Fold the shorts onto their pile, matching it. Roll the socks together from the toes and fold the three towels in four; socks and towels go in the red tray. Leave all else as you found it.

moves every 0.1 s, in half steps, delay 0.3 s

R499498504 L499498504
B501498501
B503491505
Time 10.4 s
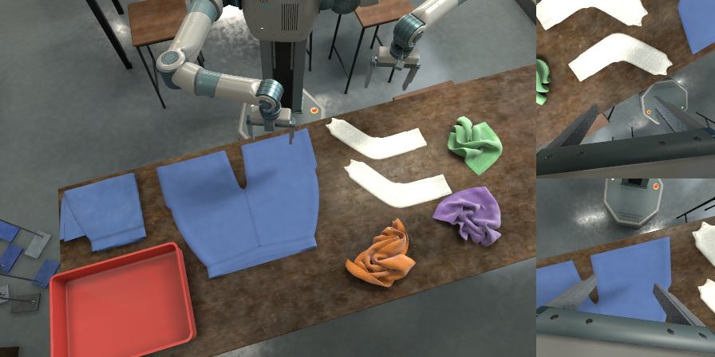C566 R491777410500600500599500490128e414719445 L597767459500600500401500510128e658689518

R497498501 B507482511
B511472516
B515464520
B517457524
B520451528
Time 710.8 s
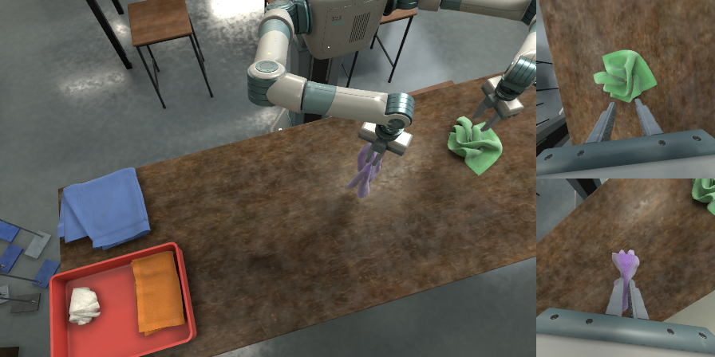C566 R570745371500600500588500452011e490684401 L674765417508600503528500404045e711707488

B500494500
B500486500
B500478500
R489498500 B500470500
B500463500
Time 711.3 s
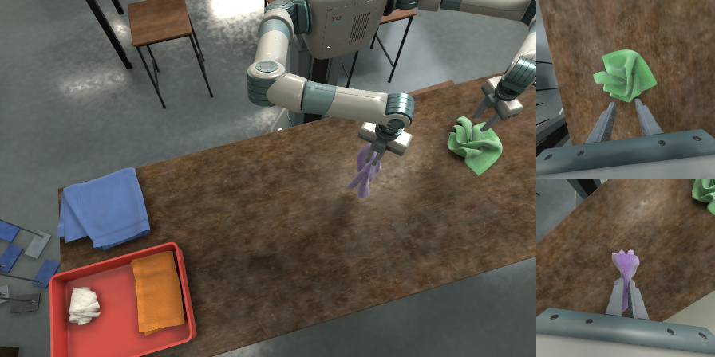C566 R570745371500600500588500452011e489684401 L673766417508600503528500404045e710707488

B500457500
B500452500
B500446500
B501441500
B501437500
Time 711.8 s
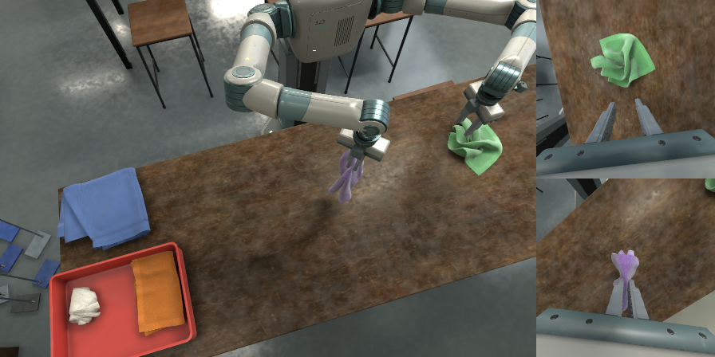C566 R553745366500600500588500452011e472685396 L656765412508600503528500404045e694707483

B500434500
B500431500
B500429500
B500428500
B500429500
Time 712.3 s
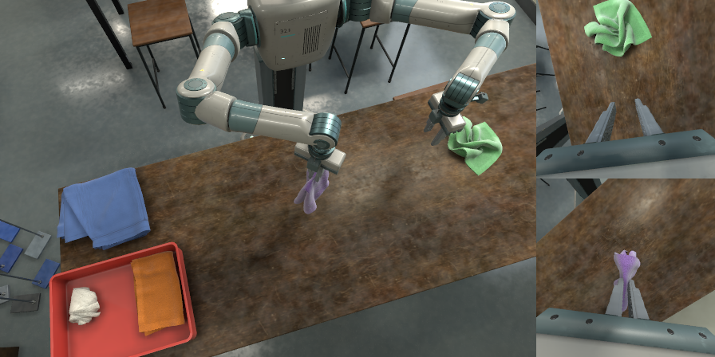C566 R522745357500600500588500452011e441684387 L625765403508600503528500404045e663707474

B500430500
B500431500
B500433500
B500437500
B500441500
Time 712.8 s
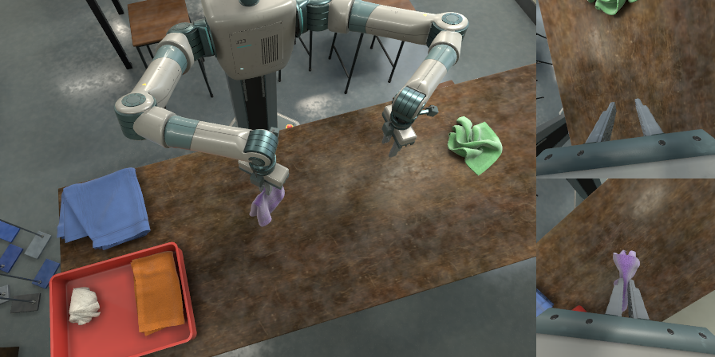C566 R484745346500600500588500452011e404684376 L588765392508600503528500404045e626707463

B501446500
B501451500
B500458499
B500464500
B500471500
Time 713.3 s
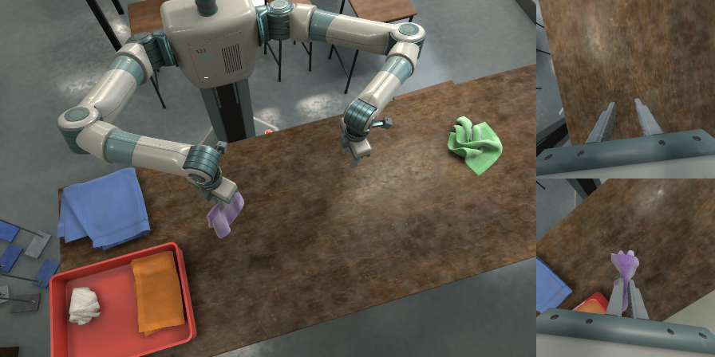C566 R452745337500600500588500452011e372684366 L556765383508600503528500404045e594707454

B500478500
B500486500
hold
hold
hold
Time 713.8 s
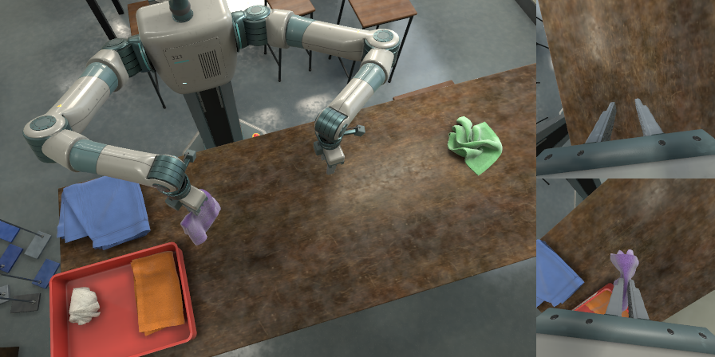C566 R434745332500600500588500452011e354684361 L538765377509600503528500404045e576707449

hold
hold
hold
hold
hold
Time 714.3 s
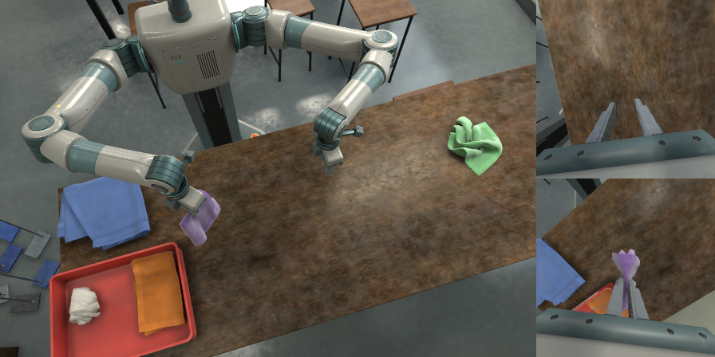C566 R434745331500600500588500452011e353684361 L538766377508600503528500404045e575707448

hold
hold
hold
hold
hold
